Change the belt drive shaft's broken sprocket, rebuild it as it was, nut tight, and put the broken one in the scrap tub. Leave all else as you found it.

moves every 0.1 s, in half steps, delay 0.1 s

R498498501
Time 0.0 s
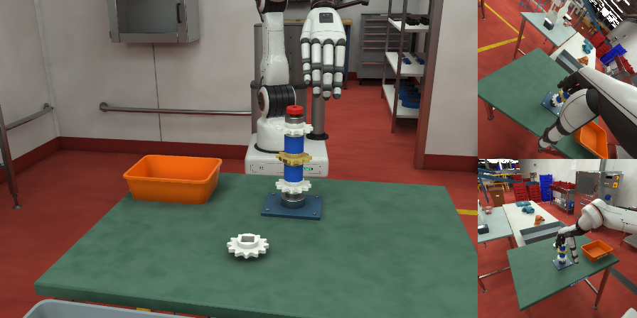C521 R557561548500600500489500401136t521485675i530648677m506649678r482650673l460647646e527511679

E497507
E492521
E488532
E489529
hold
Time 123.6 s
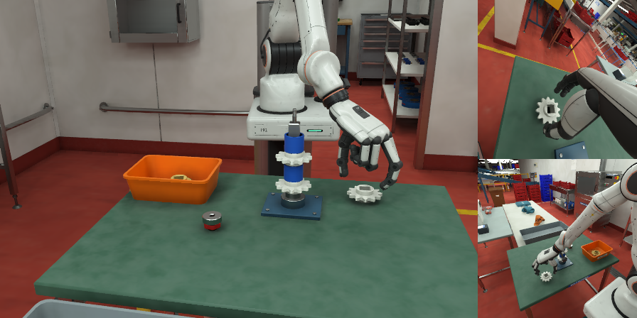C521 R576613520500600500576500435092t521510676i534623678m509623677r486557594l470556585e537471603

R499536503
R499536503
R499530503
R499520503
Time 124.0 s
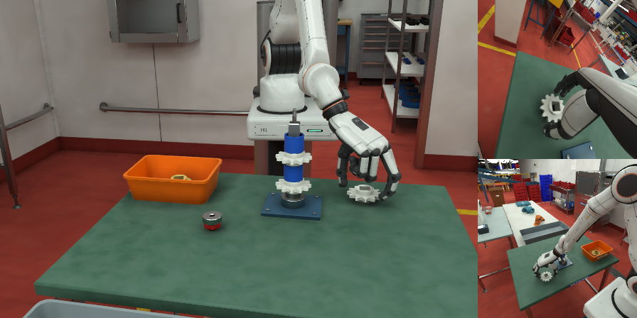C521 R576621520500600500576500435092t521510676i534623678m509623677r486557594l470556585e538473598

R499508503
hold
hold
Rt501505500i500496500m500497500
Rt501508500i500494500m500495500
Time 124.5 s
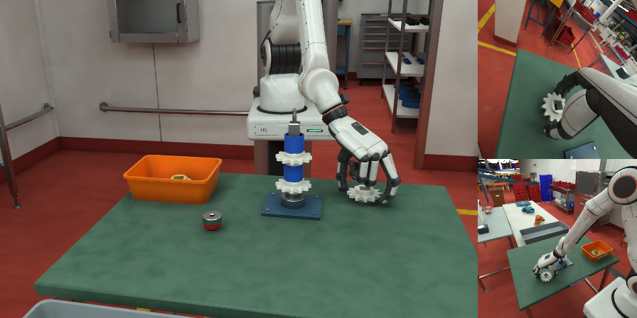C521 R576623520500600500576500435092t521510676i534623678m509623677r486557594l470556585e538474595

Ri500494500
R498500501t500505500i500494500m500495500
Rt500504500i500495500m500495500
Rt500499500i500495500
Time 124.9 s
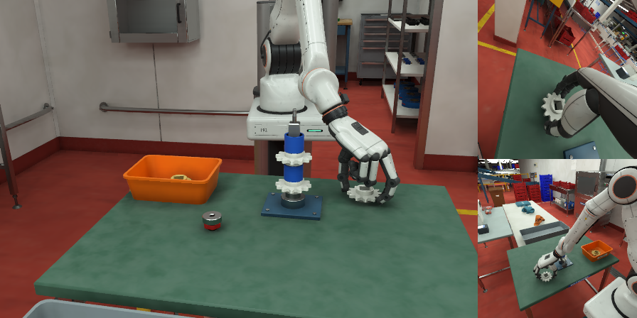C521 R576623520500600500576500435080t522517676i534617678m509618677r486557594l470556585e538474595

R499498503i499500500m500500501
Rt500509500i499496500m500497500r500500498l500500499
Rt501521499i499493500m500492499r500500496l500500496
Rt501527497i499488499m500489498r500500496l501500496
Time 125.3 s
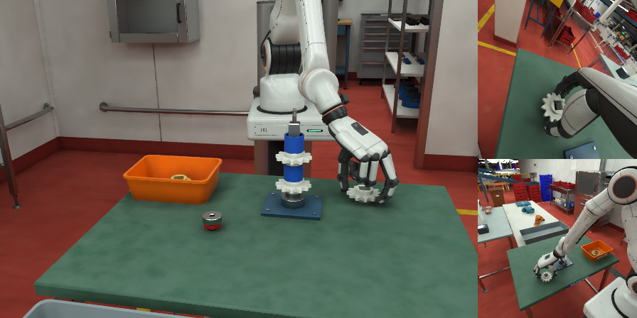C521 R576623520500600500576500435077t521517676i533614678m509615678r486557593l470556584e538474595

Rm500489498r500500496l501501496
Rt501525496i499485498m499486497r500500496l501501496
Rt502525496r499500496
Rr499501496l500501497
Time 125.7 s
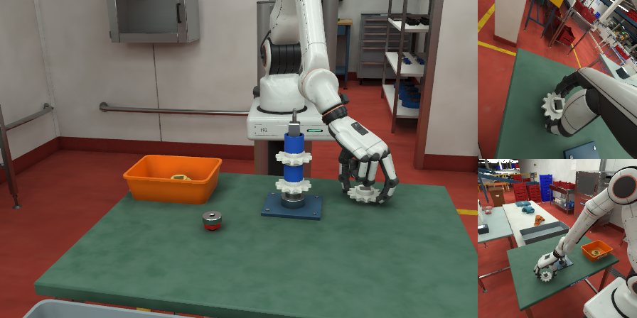C521 R576623520500600500576500435073t521520677i533614678m509615678r486557588l470557579e538474595

Rr500501496l500501497
hold
Rr500501496l500501497
R499494503
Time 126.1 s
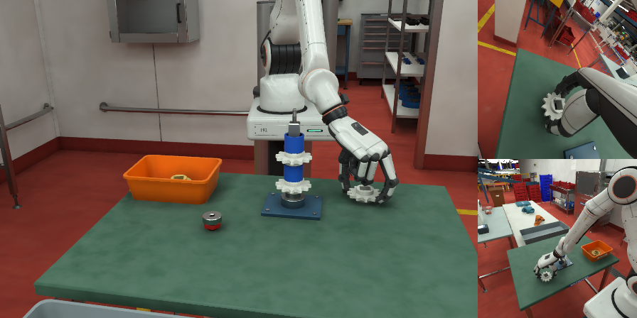C521 R576623520500600500576500435073t521520677i533613678m509614678r486558583l470558575e538474595

R498476501
R496454501r499502499l500501499
R487428500
R478410496
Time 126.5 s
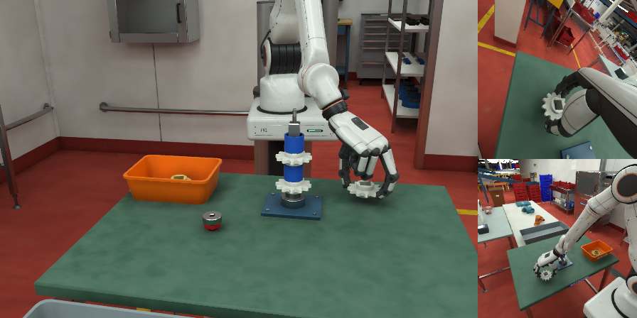C521 R576619520500600500576500435073t521520677i533613678m509614678r486559580l469559573e538472599

R464400492r500502499
R453402492
R447404492502502499500
R447404492
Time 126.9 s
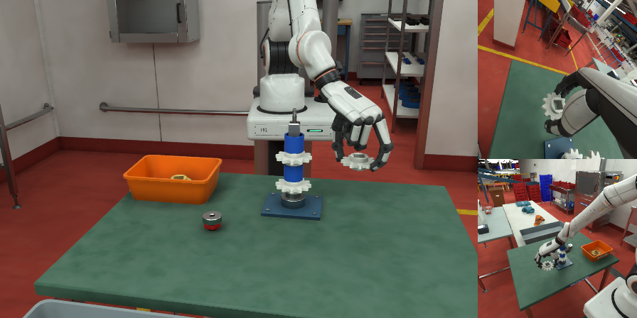C521 R570601519500600499576499435073t521520677i533613678m509614678r486561580l469560573e534467614

R449404491
R449404491
R448404489
R446404490503502501500
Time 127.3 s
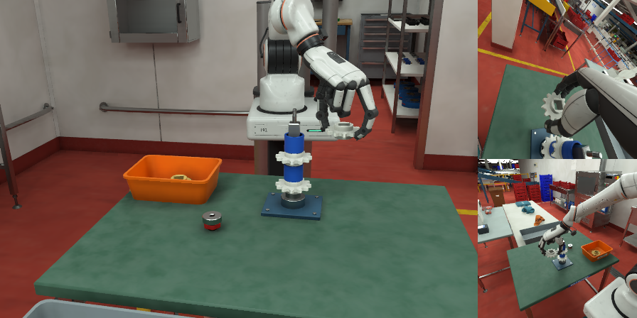C521 R558578516501600499576499435073t521520677i533613678m509614678r486561579l469560572e532465625

R449406491
R446408490
R435424487
R426448486
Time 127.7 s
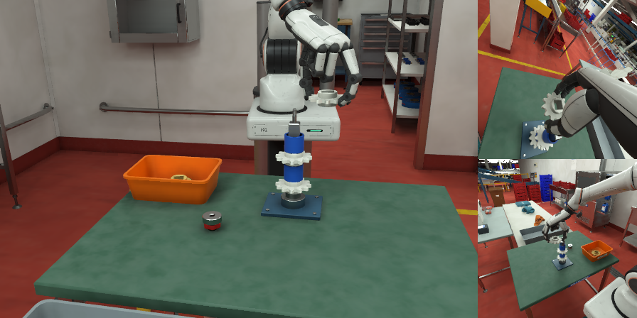C521 R547558514501600499575499434073t521520677i533613678m509614678r486561579l469560572e532465630

R426484486
R435514487
R458534492
R480536498
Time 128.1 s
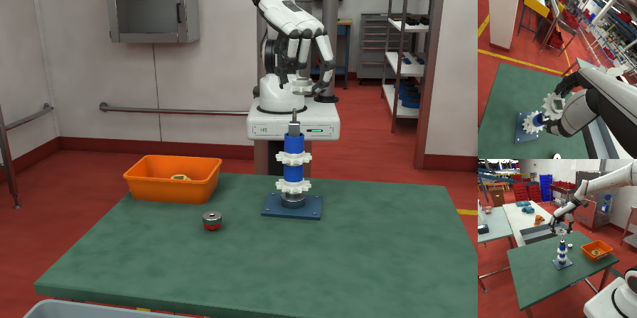C521 R532553511501600500575499434073t521520677i533613678m509614678r486561579l469560572e530465625

R494522502
hold
R501498502
hold
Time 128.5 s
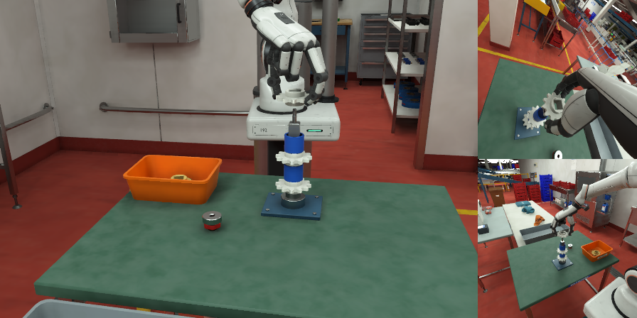C521 R530558510501600500575500434073t521520677i533613678m509614678r486561579l469560572e529466623

hold
hold
R499516503500504500500
R499532504500508500500
R501542504
